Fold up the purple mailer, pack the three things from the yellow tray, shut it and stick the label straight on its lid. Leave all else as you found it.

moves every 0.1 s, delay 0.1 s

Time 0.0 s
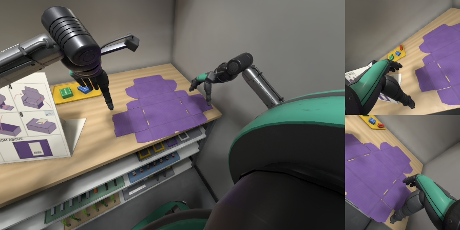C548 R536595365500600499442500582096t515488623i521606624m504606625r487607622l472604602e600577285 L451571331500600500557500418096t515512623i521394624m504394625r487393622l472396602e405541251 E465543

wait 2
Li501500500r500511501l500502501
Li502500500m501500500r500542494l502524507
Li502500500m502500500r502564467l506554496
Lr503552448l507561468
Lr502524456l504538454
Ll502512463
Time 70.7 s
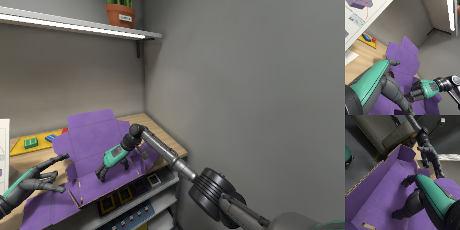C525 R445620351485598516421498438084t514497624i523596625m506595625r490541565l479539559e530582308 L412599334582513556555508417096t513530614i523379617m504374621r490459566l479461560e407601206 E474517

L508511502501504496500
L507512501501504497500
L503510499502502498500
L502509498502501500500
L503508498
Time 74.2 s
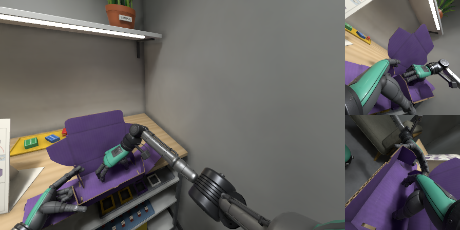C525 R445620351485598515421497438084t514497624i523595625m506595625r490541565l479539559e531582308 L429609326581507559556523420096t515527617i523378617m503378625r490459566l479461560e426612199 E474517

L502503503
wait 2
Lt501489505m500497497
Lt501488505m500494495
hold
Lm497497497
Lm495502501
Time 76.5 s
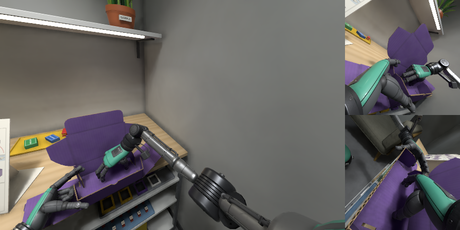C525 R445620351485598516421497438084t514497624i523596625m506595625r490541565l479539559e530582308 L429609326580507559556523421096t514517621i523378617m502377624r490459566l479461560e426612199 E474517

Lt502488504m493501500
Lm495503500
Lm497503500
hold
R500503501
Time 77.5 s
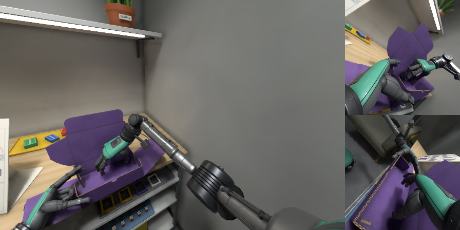C525 R446608352489599511421498438082t515499624i524596625m506596625r491540566l479539559e529577310 L430609326580507559556523421096t517504625i523378617m504376624r490459566l479461560e426612198 E474517

R510463509493502495500 Lm498501501
R514474511494506495500 Lm495502501
R524486515495515496500 Lm493503501
R536493521496526498500
R546498528497532499500e548520504
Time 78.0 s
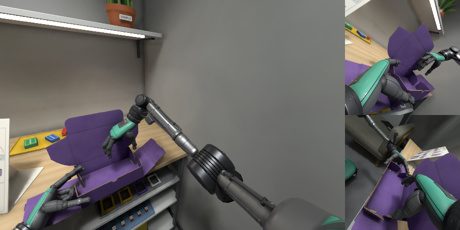C525 R456593358498600501412499452083t515498625i524596625m506596625r491541566l479539560e529567314 L430609326580507559557522421096t517504625i523378617m504376624r490459566l479461560e426612198 E474517

R553499534498534499500
R553499536498534499500
R549499533497534499500
R541500527497532500500
R534501521497530500500
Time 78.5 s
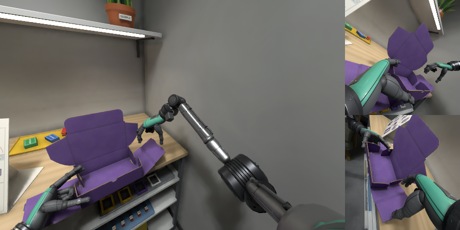C525 R482592375499600497401499514083t515498625i524596625m506596625r491541566l479539560e552575315 L430609326580507559556523421096t517504625i523378617m503377624r490459566l479461560e426612198 E474517

R528503517497528501500
R524506514497526501500
R517508510496524502500
R509510504496521502500
R503514501495514503500
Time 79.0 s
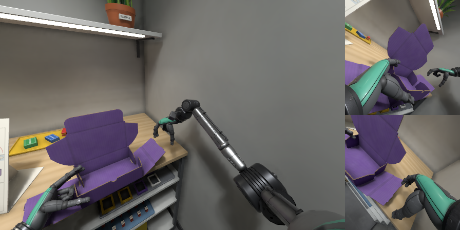C525 R495595382493599492420499560083t515498625i524596625m506596625r491541566l479539560e563579311 L430609326580507559556523421096t517504625i523378617m503377624r490459566l479461560e426612198 E474517

R500518500494506505500
R496524498493501506500
R492529495493500506500
R493523495495500504500
R496511497
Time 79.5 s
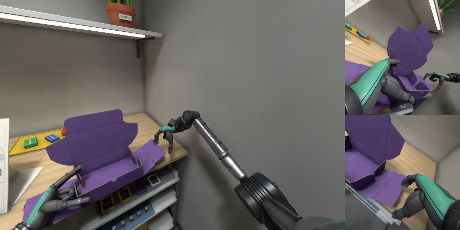C525 R493606380483597482426500567083t515498625i524596625m505596625r491541566l479539560e564584308 L430609326580507559557523421096t517504625i523378617m503376624r490459566l479461560e426612198 E474517

hold
Rm503501501
Ri500498501m504499501
R491494498499494500500t500505500i500492501m503493501
R481483497497487501500t500511500i500487500m502488500
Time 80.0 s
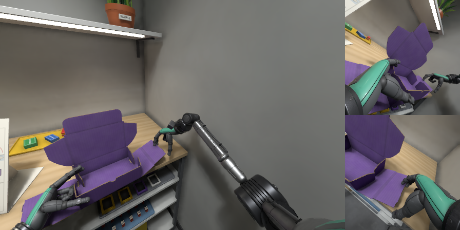C525 R493607380482597481426499567083t515498625i524595625m504595625r491541566l479539560e564586307 L429609326580507559557523421096t517504625i523378617m503376624r490459566l479461560e426612198 E474517

R474476496496482501500t500511500m502488500 Lm500502500
R473477494496480501500t500510500i500492500m502495500 Lm500504501
R475482493496480501500t500503500m502497500 Lm500506502
R477488493496481501500t500503500 Lm498506503
R478492491499480500500t500499500 L501502501499500499500m497506503
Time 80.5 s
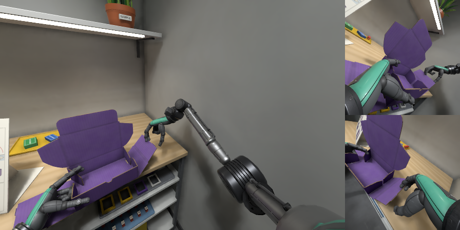C525 R482595378486595471409500542055t515510625i524581626m505580625r491541566l479539560e551575314 L429609326580508559557522421096t517505625i523378617m505378624r490459566l479461560e426612198 E474517

R478495488504480499500t500505499i499496499m501498500r500500499l500500499 Lm496502502
R479497486508480498500t501513499i499493499m501496500r500500497l500500497 L500500501
R481500486509480497500t501516498i499491499m501495500
R483500488508480497500t500498500i500502500m501506502r500500501l500500501
R486501488508481498500i500505500m501509502l500500502
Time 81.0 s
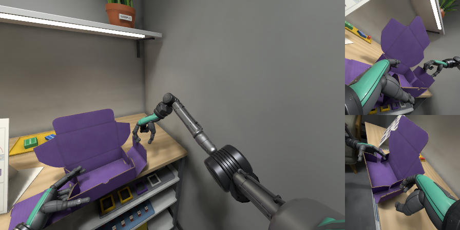C525 R472592373496598479400498509036t516523623i524576625m506572624r491540563l479539557e541568317 L430609326580507559557522421096t517504625i523378617m502381626r490459566l479461560e426612198 E474517

R489502488508482499500m501512502
R491503487508483500500i499502500m501510501
R493505487508484500500i499498500m501508501
R494508487508484501500
R494508489507483501500i499494500 Lm502492495
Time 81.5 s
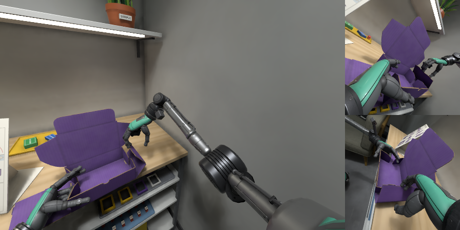C525 R466593367500600494402499478055t515514624i524586625m506582625r491541566l479539559e537568316 L430609326580507559557522421096t517504625i523378617m502381626r490459566l479461560e426612198 E474517

R493509491506483501500i499493500m501504501 Lm503494495
R493510493505483501500i500494500m501502501 Lm503494495
R493512495505483502500i500495500m501500500 Lm500495496
R493513496504483502500m501499500 Lm497497499
R493515497504483502500i500496500m500499500 Lm493502502
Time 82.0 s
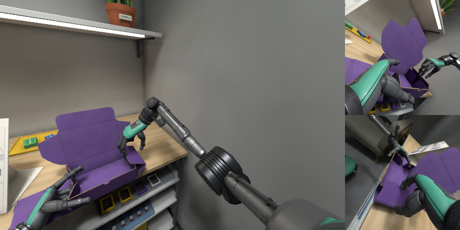C525 R462598363497600504414499449054t515513624i523580625m507583626r491541566l479539559e534569315 L430609326580507559557521421096t517504625i523378617m507374621r490459566l479461560e426612198 E474517

R495512499503488501500
R499510500m500500501
R502507501501499499500m500500501 Lm500504503
Lm501504503
Lm501504503
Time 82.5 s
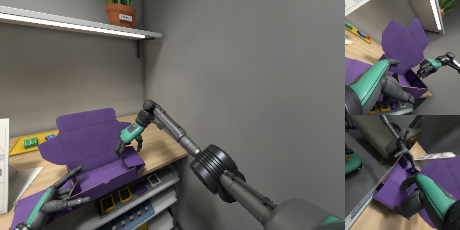C525 R460601363493599507422499437053t515513624i523580625m507582625r491541566l479539559e531567315 L430609326580507559557522421096t517503625i523378617m503377624r490459566l479461560e426612198 E474517

Rt500499500i501497500 Lt499503499i500504502m500504502
R503506502500501498500t500493500i501504500m499507500 Lt498499499i501525509m502520500
R504506503t500489500i502511500m499513500 Lm502524499
R505506503500501499500t500490500i502512500m499514500 Lt499501499i500514505m502509498
R504505503i502510500m499512500 Lt500491501i499508502m500504499r500500499l500500499
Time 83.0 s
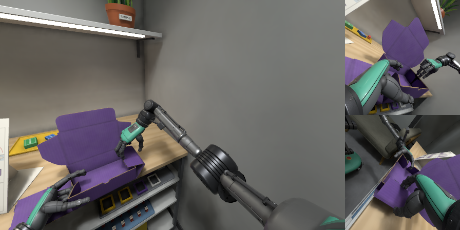C525 R461601363493600507422499438067t515506624i523587625m506588625r491541566l479539559e531567315 L430609326580507559557521421087t515502625i524401625m506400626r490459566l479461560e426612198 E474517

R503506502498501501500i502507500m500509500 Lt501478501i499513502m500508501r500500497l501500497
R503506502497500503500i502505500 Lt501472500i499516501m500514500
R503506503496500505500m500504501 Lt501481499i500511500r500500497l501499497
R504507503494499506500i501501500m500502501 Lt500517498i501491498m500497499r499500503l500500502
R504507503493499508500i500499500m500497501 L499496498t500525498i501488499r499500503l500500502
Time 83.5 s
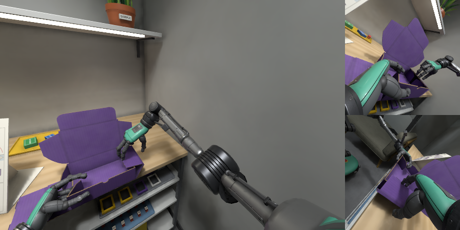C525 R462603364486599501422489438080t515502624i525596625m506598625r491541566l479539559e532568315 L430610326580507559557521420053t515482625i523417627m506411625r490459562l479460556e426612198 E474517

R503507502493499509500i500498500m500495500 L499492494t500525498
R502507502493499509500i500497500m500494500 L496486490496503504500t500507499r500500503l500500501e473487488
R501507502493499509500i500496500m500494500 L492480488491507509500t500498500r500501503e448471487
R501506501494499506500i500496500m501493500 L487473488484513516500r500501501e435458496
R501504500i500496500 L484470490478519522500r500500499e435448511
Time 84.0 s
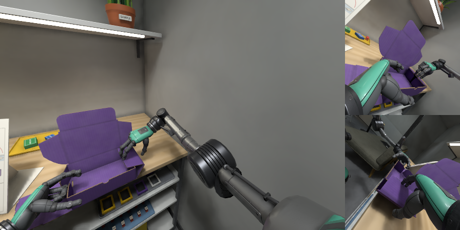C525 R462605365468594487428467439078t515502624i524594625m506595625r491541566l479539559e529563315 L427603322583520552549518415084t515504624i524404626m506404625r490460568l479461559e414606193 E474517

Rm501494500 L483475493479521528500
Ri500497500m501494500 L485484498486522532500
Ri500497501 L490493505497526536500
L494498511507530538500
Rm501494500 L496501517513532538500
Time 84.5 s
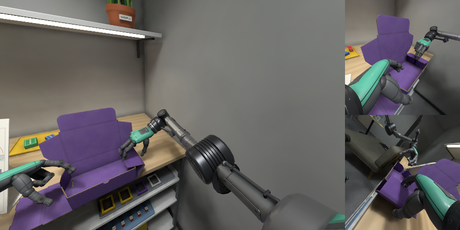C525 R462606365467593485428465440076t515502624i524592625m506593625r491541566l479539559e527560316 L420596319566575509500512401083t515503624i524404626m506404625r490460567l479461559e391584207 E474517

L498501522515532538500
Ri499497500 L501500525515533538500
Rm501494500 L504499526514533538500
Rm501493500 L508500524512528533500
L511501521510521525500
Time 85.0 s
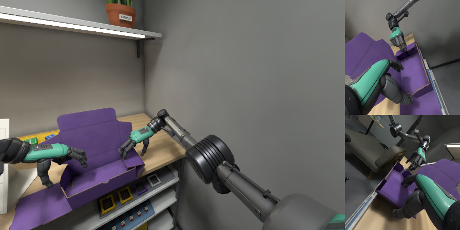C525 R462605365467593485428465440075t515502624i524592625m506593625r491541566l479539559e527560316 L418597331506599510433511427083t515503624i524404626m506404625r490460567l479461559e393577229 E474517

Ri500498501 L515508518507513516500
L519518517
L518525515
L515528512
L511529508
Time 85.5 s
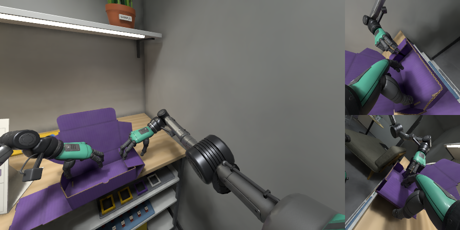C525 R462605365467593485428465440075t515502624i524591626m506592625r491541566l479539559e527560316 L425605341489598518421502439083t515503624i524404626m506404625r490460567l479461559e399576239 E474517

L507530505
Rm501493500 L504527503
L501522502
L500517500
Ri500499500 L500513500
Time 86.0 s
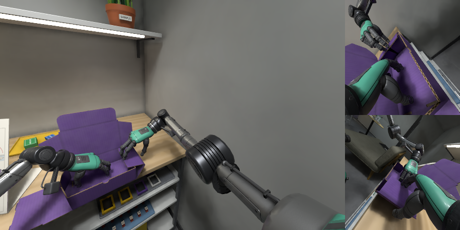C525 R462605365467593485428465440075t515502624i524591626m506592626r491541566l479539559e527560316 L428620343489598518421502439083t515503624i524404626m506404625r490460567l479461559e403581240 E474517

L500509500
hold
hold
R499505501500501499500t500504500i500498499m501497499 Lt501498501i501499500
R497505500500502500500t500510501i500493500m500499500 L499509500
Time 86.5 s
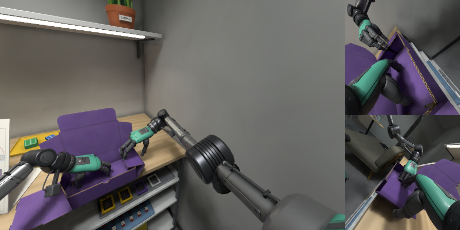C525 R462605365467593485428465440074t515502624i523591626m506591626r491541566l479539559e527560316 L428620343489598519421503439084t514504624i523405626m506404625r490460567l479461559e403582240 E474517

R496505499500502500500t500502500i500501500 Li501498499
R494505499500502499500t500508500i500497501m499496500r499500499l500500499
R493504498t501521498i500489500m499488499r499500497l500500497
R492504498t502534494i499482499m499481497r500500497l501500497 L499509500499501500500t502497501i501497500
R492503498t503535493i499482499m500481497r500500497 Lt502496501
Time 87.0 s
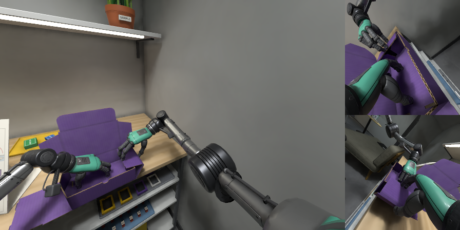C525 R460606363466593485427464441063t515510624i523586625m506588625r490540564l478539558e529566315 L428620343489598519421503438084t514504624i523405625m506404625r490460567l479461559e403582240 E474517

R491503497501501498500t503537491i499482498m500480496r500500497l501501498 Li502497500
R490503496502501496500t503536492m500479496l501501498
R489503496504501494500r500500497l500500498
R488503495505501493500t503534493m499480496l500500498 Lt502496500i502497500
R488504495505502492500t502532494i498484499m499481496r500501497l500500498
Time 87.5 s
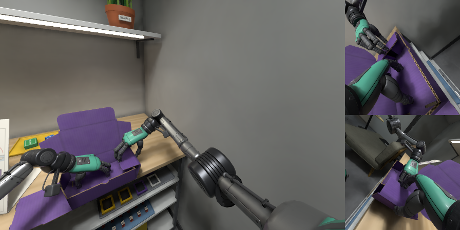C525 R457605361473596491424473440061t515510624i524585625m507588626r490540560l479540554e529569314 L428620343489598519421502439084t515503625i523405625m506404625r490460567l479461559e403582240 E474517

R488506495506502491500t502530495i498486499m499483497l500501498 Li502497500
R488507496507502491500t503528496i498487499m499484497r500501498l500501498 Lt502496500
R490507498506502491500t503527496i498488499r500501498
R492508499506502491500t503526496m498485497l500501499 Lt502496501
R494509501506502491500r500501499
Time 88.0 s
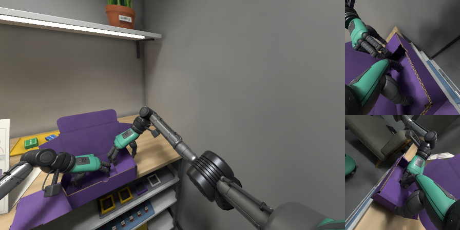C525 R453606359490599504421494440062t515510624i524585625m508588626r490542557l478541552e528571313 L428620343489598519421503439084t515503624i523403626m506404625r490460567l479461559e403582240 E474517

R496510502506502492500t503526497i499489500r499501499
R497511503505502492500i499491500m498487498 Li502499499
R498512504505502493500t503524497
Rt502522497m499489499r500501500 Lt503496501
Rt501521497 Li502500500
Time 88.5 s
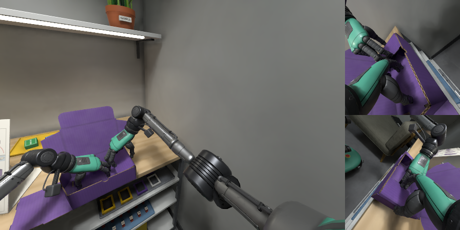C525 R452606358499599511421506440059t515510625i524583625m507585624r489543556l478542551e526570313 L428620344488598518421502439084t514502624i524402625m506405625r490460567l479461559e403582240 E474517

Li502501500
Rt501520498m499490500 Lm500499500
R500511505502502497500 Li502502501
R500510506499502500500 Lt504496501
R501508506496501504500
R502506506494501508500 Li501502501
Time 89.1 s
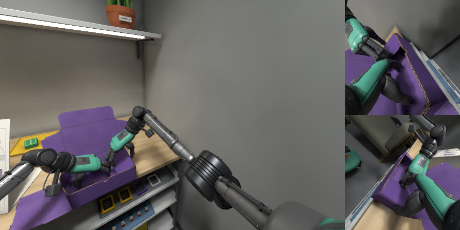C525 R452606358496600509420503440059t515510625i524583625m508585625r490543556l478542551e526571313 L428620344488598519421502439084t514503624i524402625m506404625r490460567l479461559e403582240 E474517

R501503506493500509500t502521497i499491500m499489498 Lt504495501i501502501
R501501506492500510500t502522497i499490500m499488498 Li500502501
R500500505493500510500t502523497m499487497 Li500502500
R499501504495500507500i499489499 Lt502496501i499500500m500501500
Rt501525497 Lt501493501i499502500m500503500r500500498l500500499
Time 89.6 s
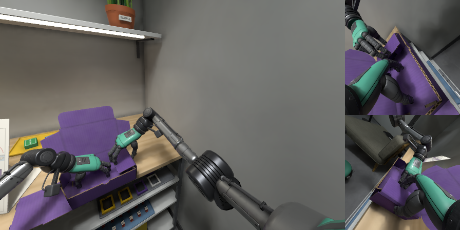C525 R453605359480598496423481440059t515511624i524584626m507586626r490543556l478542551e528571313 L428620343489598519421503439085t515503624i524403626m506404625r490460567l479461559e403582240 E474517

Rt501526496i499488499m499486497 Lt501490501i499503501m500505500r500500497l500500497
Ll501500497
R497503502500501500500t501531494i498486498m499484496 Lt501492501m500501500r500500497
R498505502501501498500t501535492i498484498m499482495 Lt501494501i500503500m500499500r500500497l501499498
R498506502503501496500t501536492i498483498m499481495 Lt501496500i500502500m500498500
